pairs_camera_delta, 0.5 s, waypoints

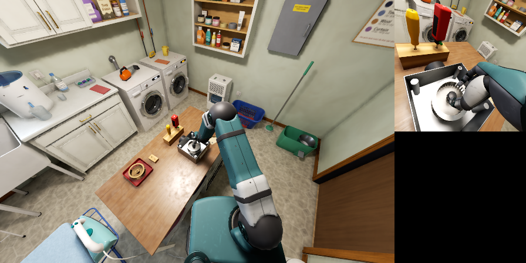R -25 82 1017, -28 65 71, 7 -72 69, 21, tips 15 22 124, 15 73 125, 6 43 74. Base. Camera 955, 0 -63 -78

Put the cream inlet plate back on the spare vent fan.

position x=+0 y=-18 z=-24 rotation rx=-0.2 ry=-0.1 rz=-0.1 thumb thumb_x=+0 thumb_y=+0 thumb_z=+0 index index_x=+0 index_y=-1 index_z=+0 middle middle_x=+0 middle_y=+0 middle_z=+0 | base forward=+0 left=+0 turn_left=+0.0
